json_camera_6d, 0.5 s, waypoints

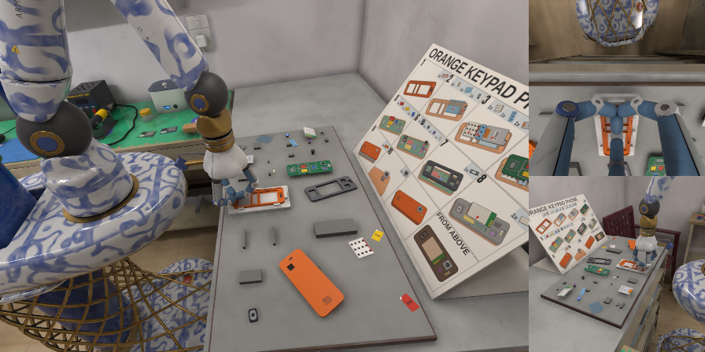R -67 53 617, 12 77 63, 46 -61 65, 3, tips 0 -9 132, 8 5 132, -9 5 132. Base. Camera 453, -12 -77 -63
{"arm": {"position": [-0.067, 0.053, 0.617], "rotation": [-0.880, -0.210, 0.427, 0.459, -0.609, 0.647], "gripper": 0.003, "thumb": [0.000, -0.009, 0.132], "index": [0.008, 0.005, 0.132], "middle": [-0.009, 0.005, 0.132]}, "base": [0.000, 0.000, 0.000]}

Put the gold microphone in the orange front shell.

{"arm": {"position": [-0.070, 0.055, 0.617], "rotation": [-0.882, -0.213, 0.419, 0.455, -0.612, 0.647], "gripper": 0.000, "thumb": [0.000, -0.008, 0.132], "index": [0.007, 0.004, 0.131], "middle": [-0.008, 0.005, 0.132]}, "base": [0.000, 0.000, 0.000]}
